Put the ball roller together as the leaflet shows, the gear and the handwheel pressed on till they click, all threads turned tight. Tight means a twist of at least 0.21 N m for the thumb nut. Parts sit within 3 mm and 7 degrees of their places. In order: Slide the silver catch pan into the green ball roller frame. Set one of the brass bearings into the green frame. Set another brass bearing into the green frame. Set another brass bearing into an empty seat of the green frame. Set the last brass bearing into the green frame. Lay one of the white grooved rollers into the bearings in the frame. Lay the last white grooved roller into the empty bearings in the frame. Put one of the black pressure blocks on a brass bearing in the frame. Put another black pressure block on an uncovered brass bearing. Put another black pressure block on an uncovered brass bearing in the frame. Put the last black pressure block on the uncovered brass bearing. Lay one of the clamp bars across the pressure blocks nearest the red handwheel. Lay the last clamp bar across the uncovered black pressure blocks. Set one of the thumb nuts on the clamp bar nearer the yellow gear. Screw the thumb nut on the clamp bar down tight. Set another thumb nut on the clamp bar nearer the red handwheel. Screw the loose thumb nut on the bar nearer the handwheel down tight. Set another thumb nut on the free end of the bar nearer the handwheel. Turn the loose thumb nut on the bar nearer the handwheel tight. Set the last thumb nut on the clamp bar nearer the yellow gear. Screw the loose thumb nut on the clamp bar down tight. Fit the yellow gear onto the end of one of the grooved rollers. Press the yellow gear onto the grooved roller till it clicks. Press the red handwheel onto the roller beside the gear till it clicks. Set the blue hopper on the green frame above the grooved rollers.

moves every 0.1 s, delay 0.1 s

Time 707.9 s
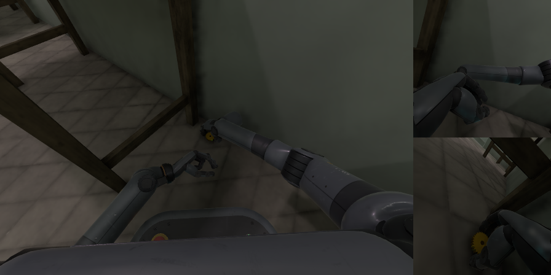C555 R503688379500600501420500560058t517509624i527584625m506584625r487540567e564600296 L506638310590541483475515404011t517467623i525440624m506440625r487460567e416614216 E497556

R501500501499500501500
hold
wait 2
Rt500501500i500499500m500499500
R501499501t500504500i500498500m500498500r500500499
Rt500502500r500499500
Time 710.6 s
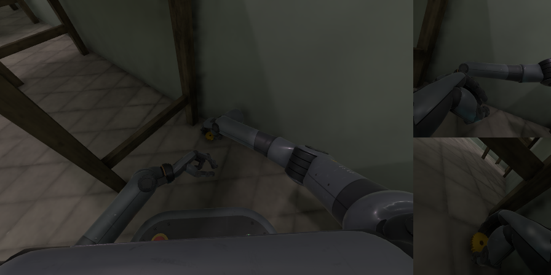C555 R503683378500600500420500560041t517517623i526574625m506575624r487541558e568600296 L506638310590541483475515404011t517467623i525440624m506440625r487460567e416614216 E497556

R500475492
R504472489
R510469484
R515466481
R517466479
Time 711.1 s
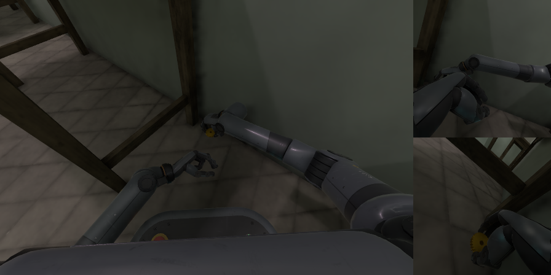C555 R506666371499600500420499561041t517517623i526574625m506575624r487542557e584599291 L506638310590541483475515404011t517467623i525440624m506440625r487460567e416614216 E497556

R518466479
R519466478
R519466478
R518465478t502516497r500501499
R518465479
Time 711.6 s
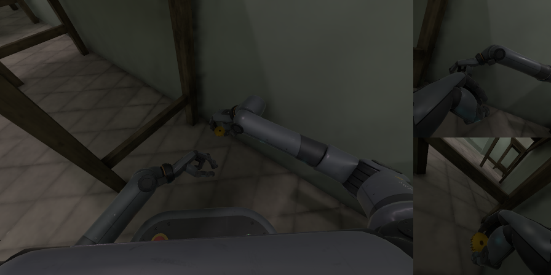C555 R516649360499600500421499561041t517517623i526574625m506575624r487542557e601593282 L506638310590541483475515404011t517467623i525440624m506440625r487460567e416614216 E497556

R518467479
R517470481
R513477486
R508485491
R504493495
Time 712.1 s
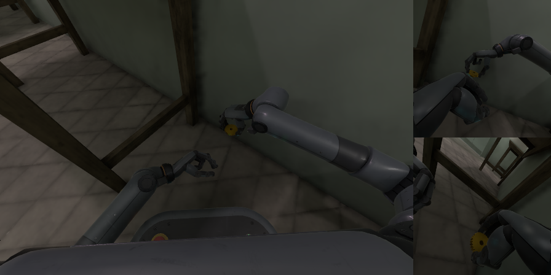C555 R524634350499600500421499561041t517517623i526574625m506575624r486543556e612586276 L506638310590541483475515404011t517467623i525440624m506440625r487460567e416614217 E497556

hold
R500500500
hold
hold
R500499500e502496501
R500497500e502494501 L500497500
